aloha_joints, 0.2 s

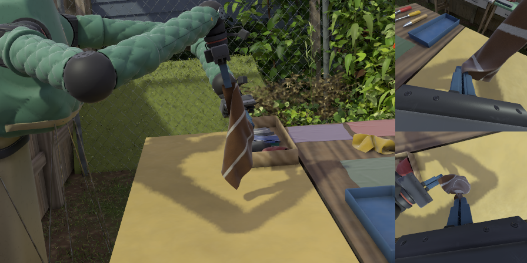R joints 81 57 -73 118 81 -95 55, 716 -266 377, 18 1 -98, 8 -100 1, 2. L joints 82 26 -102 103 47 -22 36, 780 -186 218, 35 -77 -53, -92 -40 -1, 2. Torso joints 786. Base. Camera 710 -1861 679, -6 96 -27, 100 4 -8
[1.436, 0.450, -1.787, 1.792, 0.819, -0.379, 0.635, 0.02, 1.420, 0.991, -1.277, 2.066, 1.412, -1.655, 0.957, 0.02, 0.786, 0.000, 0.000, 0.000]

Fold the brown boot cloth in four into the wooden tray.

[1.603, 0.425, -1.943, 1.788, 1.028, -0.327, 0.558, 0.00, 1.421, 1.002, -1.280, 2.056, 1.438, -1.632, 0.803, 0.01, 0.783, 0.000, 0.000, 0.000]
